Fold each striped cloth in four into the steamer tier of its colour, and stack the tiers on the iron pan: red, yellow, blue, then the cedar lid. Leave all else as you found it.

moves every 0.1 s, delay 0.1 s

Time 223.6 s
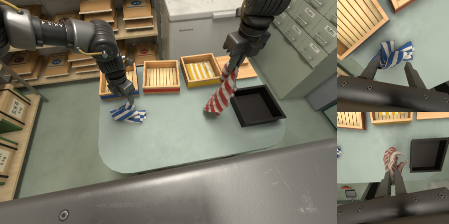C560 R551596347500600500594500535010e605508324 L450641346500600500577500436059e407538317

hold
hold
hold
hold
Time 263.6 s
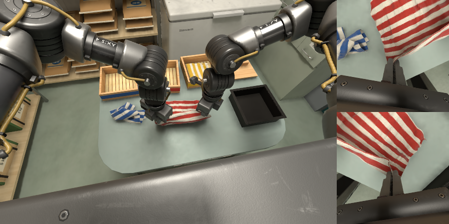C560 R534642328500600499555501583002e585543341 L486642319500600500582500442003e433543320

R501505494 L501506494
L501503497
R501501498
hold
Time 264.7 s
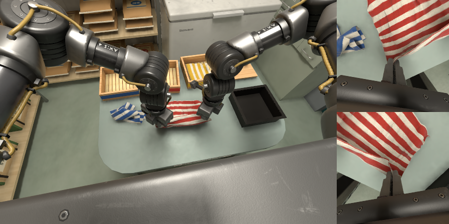C560 R535645325500600500555500584002e584545341 L487645316500600500581500442003e434545321

R502504488 L502504488500501500500
R502505487 L502505487500501500500
R502504488500499500500 L502505487500501500500
R502505488 L502505487500501500500
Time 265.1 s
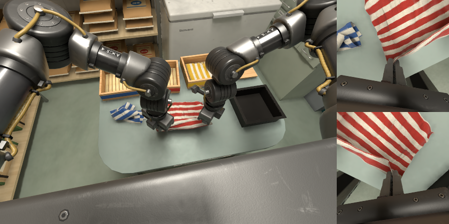C560 R535647321500600500555500584002e584547341 L487647312500600501581500441003e436547320

R502504488 L502504489500501500500
R502504489 L502504489
R502503492 L502503491500501500500
R501503494 L501502493
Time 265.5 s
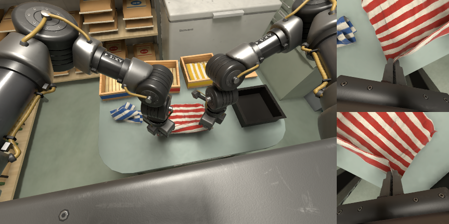C560 R536648316500600500554500584002e583549342 L488648308500600501580500440003e437549320

R501502496 L500501496
hold
L500500500
hold
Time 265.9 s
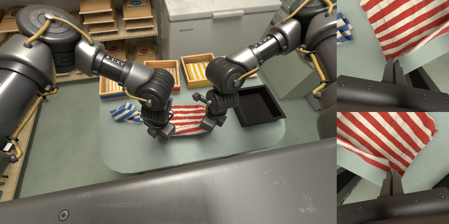C560 R537649315500600500554500584002e583550342 L489649306500600501580500439003e438550320

hold
R500498503 L500498503499500501500
R500496506 L500497507
R500495510500501500500 L500495511
R501495512500502500500 L500495513
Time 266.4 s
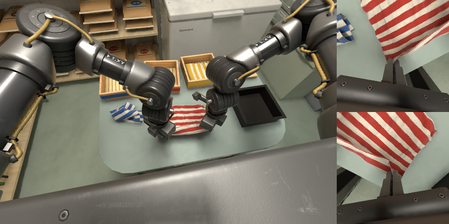C560 R537648317500600500554500584002e584549341 L489648308499600500580500439003e438549320

R501494514 L499494515
R501494514500502500500 L499495517
R501495514500502500500 L500496517e499493500
R501497514500503500500 L500497517e500492501
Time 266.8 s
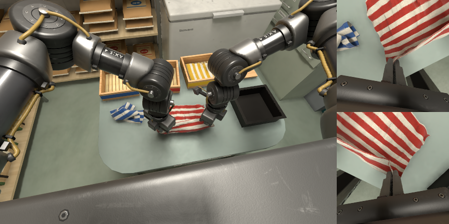C560 R537646322500600500556500583002e586546341 L488646314499600500580500439003e436547321

R501499515 L500498518500501500500e500494501
R500500515501503500500 L500500518500502500500
R500502515 L500503519500502500500
R500504515500503500500 L499505519500502500500
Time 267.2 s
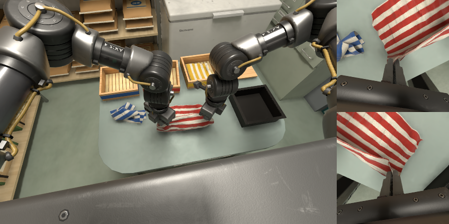C560 R537646327500600500559500581002e588546340 L488646321499600500579500438003e436546321

R501505516 L499505519500502500500
R500505515500502500500 L500505518500503500500
R500505514 L500505517
R499506513500502500500e497499502 L499506516
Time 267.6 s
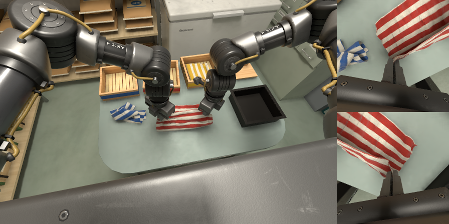C560 R537647333500600500561500579002e589547340 L488648328499600499577500436003e437547320

R499507512 L499507515501501500500
R499507512 L499507514
R500508512501501500500 L499508514
R500509512 L499508514500501500500
